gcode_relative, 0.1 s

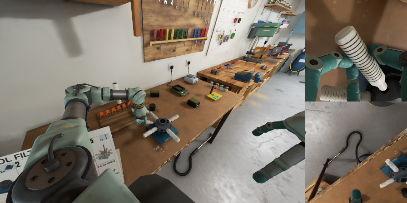R 365 -115 374, 0 0 -100, 0 100 0, 142, tips 0 -82 147, 71 41 147, -71 41 147. L 444 428 72, 1 -2 -100, 89 46 0, 17, tips 0 26 146, 4 -11 140, -7 -10 140. Base. Head 38 36. Camera 95 56 628, 64 50 -59, 61 -79 0

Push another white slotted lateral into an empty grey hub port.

T2 G91 G1 X0.0 Y0.0 Z0.0 A0.0 B0.0 C0.0 S17.7
